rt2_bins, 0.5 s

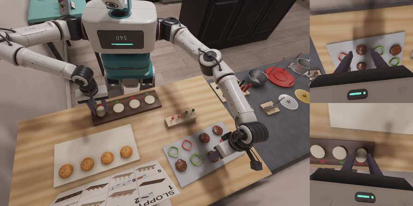R 373 -129 53, 0 0 -100, 19 -98 0, 46. L 629 417 67, 0 0 -100, 34 -94 0, 70. Base. Camera 774 89 736, -54 8 -84, 7 100 5

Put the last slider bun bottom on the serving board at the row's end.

0 127 128 122 128 128 128 167 124 127 104 128 128 128 115 128 128 128
